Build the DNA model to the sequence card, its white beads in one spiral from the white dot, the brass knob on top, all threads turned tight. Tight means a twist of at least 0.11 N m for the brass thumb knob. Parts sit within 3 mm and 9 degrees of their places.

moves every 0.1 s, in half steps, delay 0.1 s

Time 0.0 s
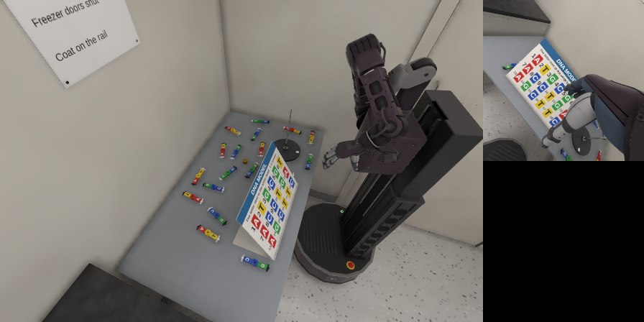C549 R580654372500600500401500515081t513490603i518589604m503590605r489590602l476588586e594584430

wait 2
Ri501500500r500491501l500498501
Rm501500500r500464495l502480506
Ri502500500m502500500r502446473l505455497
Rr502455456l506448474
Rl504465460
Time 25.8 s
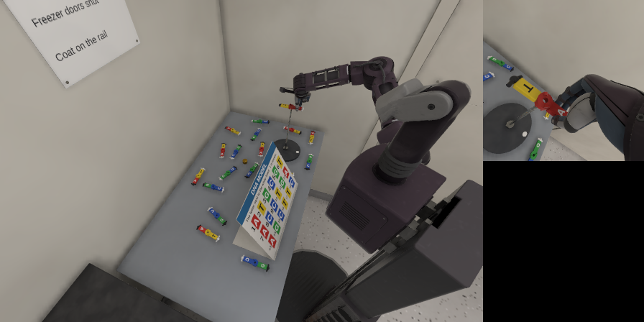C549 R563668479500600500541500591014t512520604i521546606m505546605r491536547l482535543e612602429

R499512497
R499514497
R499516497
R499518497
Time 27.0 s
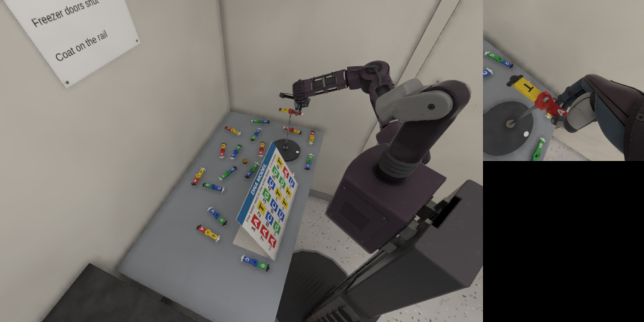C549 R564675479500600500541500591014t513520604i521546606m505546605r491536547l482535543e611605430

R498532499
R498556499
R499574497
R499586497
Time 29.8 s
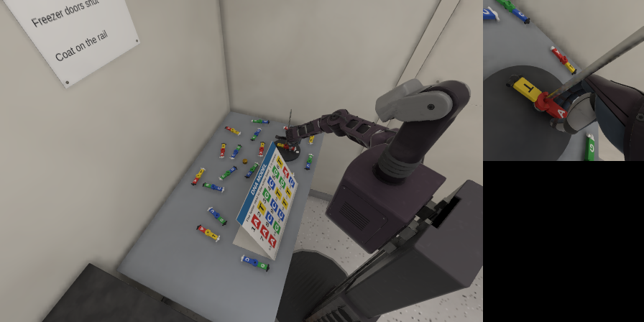C549 R563738479500600500542500591029t512513604i521554606m505555605r491536547l481535543e594650425

Rt500501500i499508500m500507500r500498504l500499503
Rr500501504l500499503
Rt500504500r500500504l500500504
R501486498r500500504
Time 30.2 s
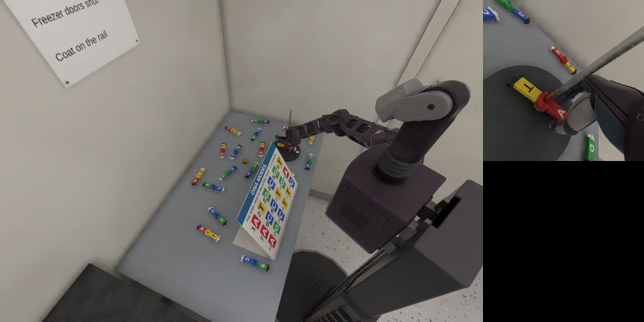C549 R563738479500600500542500591042t512512604i520566605m505565605r492534552l482533547e594650425

R501464498
R515440491
R540428480e569430528
R566426477500504500500
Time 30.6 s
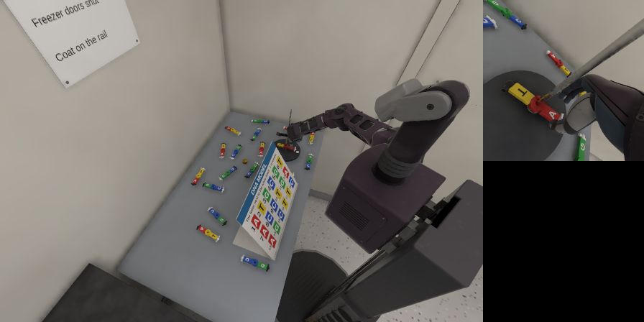C549 R565730478500600500542500591040t512513604i520565605m505565605r491534556l482533550e598645427

R582432480500512500500
R589436489500522500500
R593438498498530499500
R590440506498534499500
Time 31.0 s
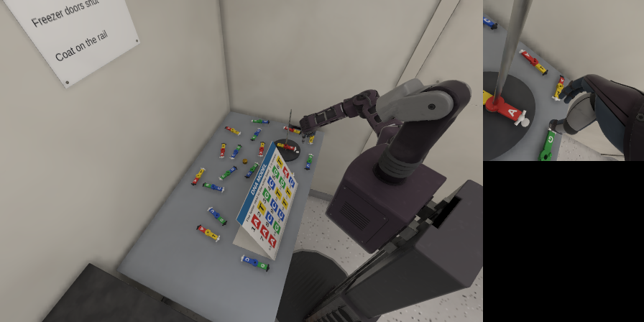C549 R581717475499600501551500586040t512513604i520565605m505565605r491534556l482533550e616633430

R590442510498536499500e562466491
R590442513501538498500e553468490
R588442514501538498500
R588442514498538499500
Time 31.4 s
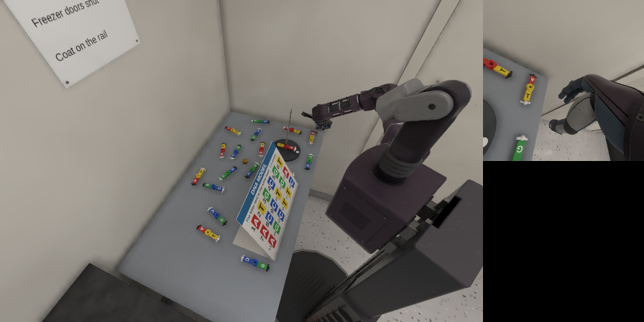C549 R599706478500600501571499571040t512513604i520565605m505565605r491534556l482533550e629626429

R586444513498538499500
R577450512500534500500
R562458510501528498500
R541472506501518498500
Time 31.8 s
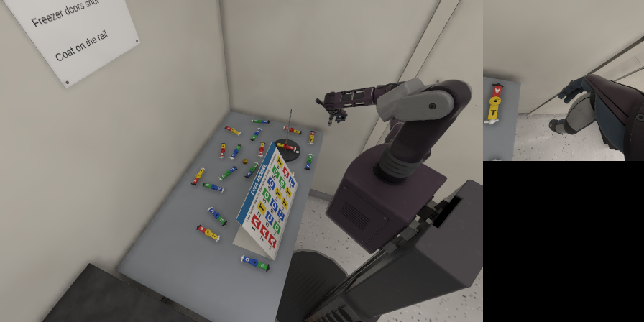C549 R616695481499600500586500552040t512513604i520565605m505565605r491534556l482533550e639622425

R518486501500510500500
Re496490500
hold
hold
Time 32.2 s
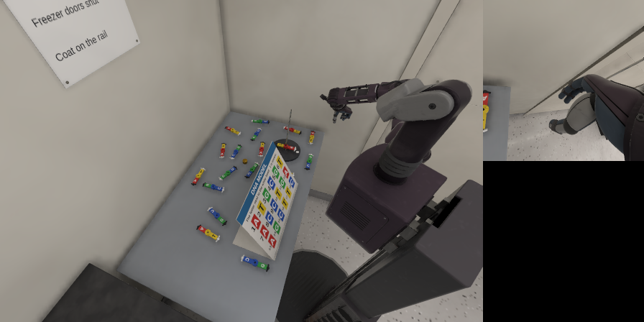C549 R620693481500600500589500546040t512513604i520565605m505565605r491534556l482533550e641620424

hold
hold
B502497506
B506492516
B511487527
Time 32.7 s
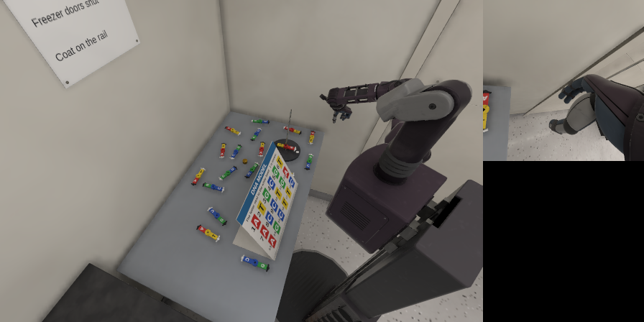C549 R619692482500600500589500546040t512513604i520565605m505565605r491534556l482533550e640619425

B515482538
B519477548
B523473557
B527470565
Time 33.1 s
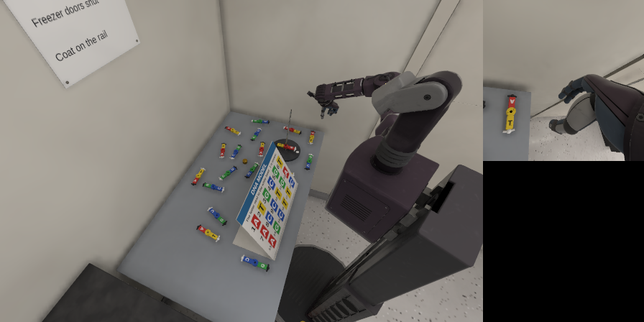C549 R603693494499600500583500556040t512513604i520565605m505565605r491534556l482533550e630619440

B529467571
B531465576
B532464578
B533464579
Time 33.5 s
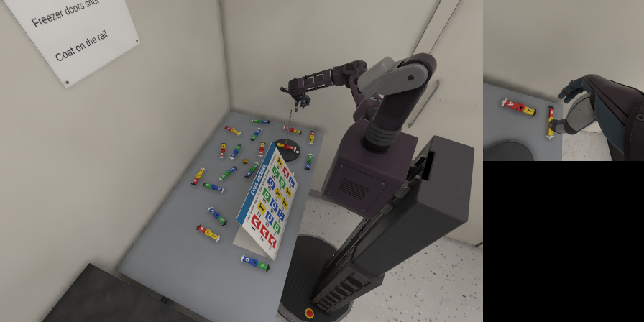C549 R568693512499600500570500572040t512513604i520565605m505565605r491534556l482533550e606619464

B533463579
B531465575
B530467572
B527470566
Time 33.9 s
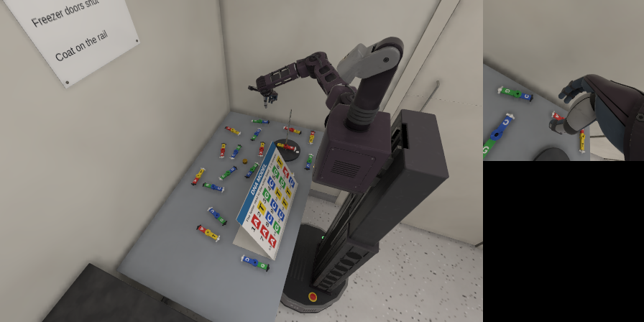C549 R526693523500600500551500586040t512513604i520565605m505565605r491534556l482533550e573619485

B524472560
B520476550
B516481540
B512486529
